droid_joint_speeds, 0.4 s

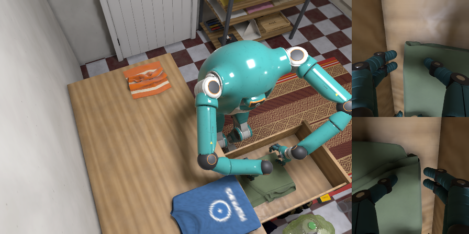R joints 84 44 -82 96 -94 82 70, 384 -115 674, -33 -7 -94, -94 1 33, 45, tips 0 -32 145, 12 31 146, -12 31 146. L joints 103 42 -109 96 -74 57 66, 373 89 674, -35 -3 -94, 94 0 -35, 47, tips 0 33 145, 12 -32 146, -12 -31 146. Torso joints 410. Base. Camera 709 -621 2103, -48 16 -86, 37 93 -2

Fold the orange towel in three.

[0.23, 0.17, 0.10, 0.34, 0.04, 0.11, 0.23, 0.64, 0.000, 0.000, 0.000, 0.000, 0.000, 0.000, 0.000, 0.000, 0.000, 0.36, 0.21, -0.03, 0.36, -0.06, -0.01, 0.23, 0.63, 0.000, 0.000, 0.000, 0.000, 0.000, 0.000, 0.000, 0.000, 0.000, -0.002, 0.000, 0.000, 0.000]
